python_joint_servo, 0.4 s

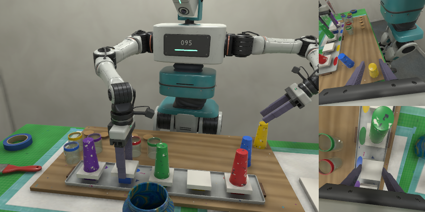R joints 83 13 -93 50 -92 82 -58, 601 -125 74, 0 0 -100, 99 10 0, 75. L joints 92 111 -106 115 -51 79 -95, 247 350 156, -1 -71 -71, -100 0 1, 55. Torso joints 347. Base. Camera 1232 147 562, -90 -22 -37, -24 97 0
right.servo_j([1.453, 0.226, -1.628, 0.878, -1.603, 1.433, -1.018])
right.gripper.move(0.075)
left.servo_j([1.609, 1.945, -1.842, 2.012, -0.882, 1.374, -1.657])
left.gripper.move(0.055)
torso.move(0.347)
base.move(0.000, 0.000, 0.000)

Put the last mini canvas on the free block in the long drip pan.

right.servo_j([1.432, 0.221, -1.634, 0.869, -1.611, 1.411, -1.019])
right.gripper.move(0.070)
left.servo_j([1.579, 1.915, -1.916, 1.985, -0.891, 1.296, -1.724])
